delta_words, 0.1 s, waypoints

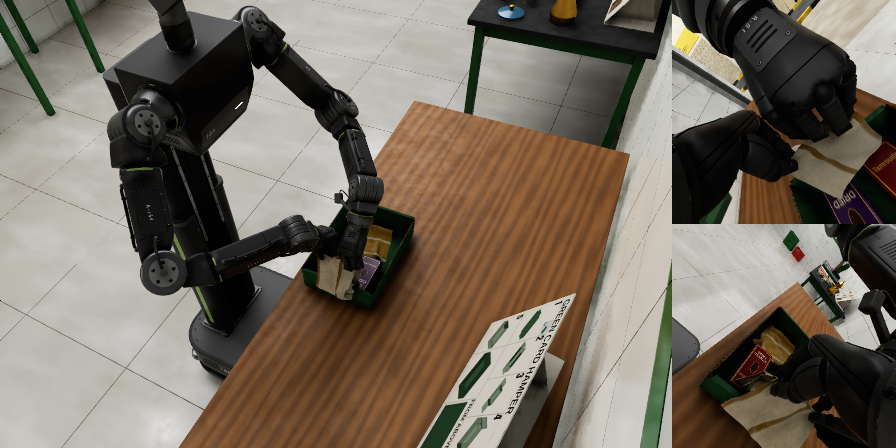R -108 1117 880, 7 100 -5, 47 1 89, 1, tips 12 29 105, 18 43 106, 4 41 106, -11 39 103, -23 40 92. L -41 1117 840, 4 100 -7, 46 5 88, 1, tips 13 -29 105, 17 -41 105, 4 -43 105, -11 -38 103, -23 -40 92. Base. Camera 2075, -5 75 66, 100 7 0

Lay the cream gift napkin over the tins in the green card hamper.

R right 10 down 10 away 20 tipaway 2 tipright 1 close 1t502515495i499493498m500495497r500500500l500500500 L right 10 down 10 away 20 tipaway 1 tipright 1 close 1t500488496i499504498m500503499r500500500l500499500 B500500500
